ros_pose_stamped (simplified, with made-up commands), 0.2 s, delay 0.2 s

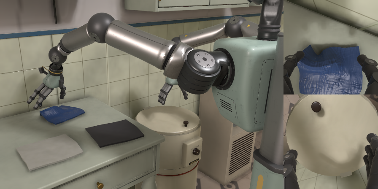R 624 20 850, 0 0 -100, 0 100 0, 126, tips 0 -75 145, 23 74 147, 0 74 147, -23 74 147. L 660 645 918, 28 19 -94, 55 -84 -1, 103, tips 0 62 145, 23 -103 129, 0 -59 147, -23 -102 129. Camera -634 701 1393, 87 -34 -34, -37 -93 0
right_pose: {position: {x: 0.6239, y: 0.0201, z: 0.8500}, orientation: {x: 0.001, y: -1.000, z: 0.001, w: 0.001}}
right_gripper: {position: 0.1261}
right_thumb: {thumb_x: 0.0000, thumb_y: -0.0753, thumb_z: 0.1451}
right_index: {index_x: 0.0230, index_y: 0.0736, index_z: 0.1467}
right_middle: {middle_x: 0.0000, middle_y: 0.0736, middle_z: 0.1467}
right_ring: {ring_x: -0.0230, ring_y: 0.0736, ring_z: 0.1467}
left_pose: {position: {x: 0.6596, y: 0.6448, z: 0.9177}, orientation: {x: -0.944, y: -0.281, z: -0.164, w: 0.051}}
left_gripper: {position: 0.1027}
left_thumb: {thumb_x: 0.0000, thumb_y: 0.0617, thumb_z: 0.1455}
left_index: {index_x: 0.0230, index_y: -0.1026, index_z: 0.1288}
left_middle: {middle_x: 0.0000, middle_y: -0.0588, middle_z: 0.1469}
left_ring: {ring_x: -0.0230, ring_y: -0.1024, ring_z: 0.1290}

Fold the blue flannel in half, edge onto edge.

right_pose: {position: {x: 0.6236, y: 0.0202, z: 0.8503}, orientation: {x: 0.001, y: -1.000, z: 0.001, w: 0.001}}
left_pose: {position: {x: 0.6616, y: 0.6456, z: 0.8798}, orientation: {x: -0.944, y: -0.279, z: -0.171, w: 0.051}}
left_gripper: {position: 0.0995}
left_thumb: {thumb_x: 0.0000, thumb_y: 0.0626, thumb_z: 0.1446}
left_index: {index_x: 0.0230, index_y: -0.1020, index_z: 0.1292}
left_middle: {middle_x: 0.0000, middle_y: -0.0569, middle_z: 0.1459}
left_ring: {ring_x: -0.0230, ring_y: -0.1034, ring_z: 0.1290}
